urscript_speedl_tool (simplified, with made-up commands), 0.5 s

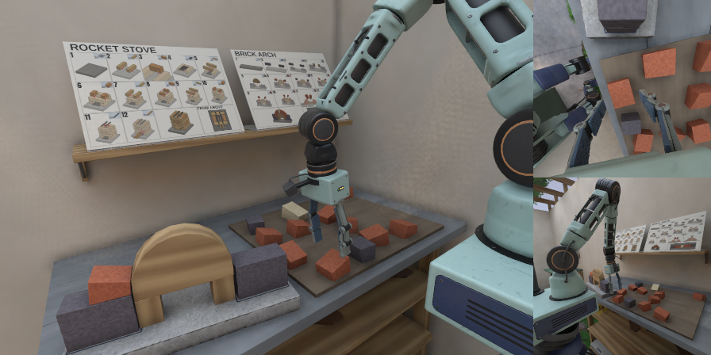R 135 340 608, 12 99 9, -58 -1 81, 74. Base. Camera 1222, -1 27 96, 100 5 0

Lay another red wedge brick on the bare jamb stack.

speedl(in_tool([-0.017, -0.006, 0.035, 0.00, 0.00, 0.00]), a=5)
rq_move(118)
set_base([0.000, 0.000, 0.000])
